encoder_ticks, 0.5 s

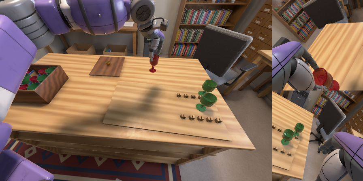R joints 90 112 -33 137 -81 70 -145, 345 -340 290, 0 0 -100, 100 0 0, 96, tips 15 -12 123, 21 106 124, 4 106 125, -13 107 122. L joints 130 38 -94 95 75 -65 44, 607 92 220, 0 0 -100, -95 30 0, 23, tips 15 -21 124, 16 -72 125, 7 -45 63, -10 -43 56. Torso joints 401. Base. Head 20 48. Camera 171 27 459, 63 23 -74, 34 -94 0
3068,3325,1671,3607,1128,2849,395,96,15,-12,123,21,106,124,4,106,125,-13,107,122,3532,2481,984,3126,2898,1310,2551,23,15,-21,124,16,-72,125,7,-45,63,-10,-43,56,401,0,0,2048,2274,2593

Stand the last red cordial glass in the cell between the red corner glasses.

3068,3325,1673,3607,1128,2850,395,96,15,-12,123,21,106,124,4,106,125,-13,107,122,3528,2734,994,3174,2974,1332,2347,8,16,-33,122,17,-59,123,7,-45,63,-10,-42,56,400,0,0,2048,2274,2593
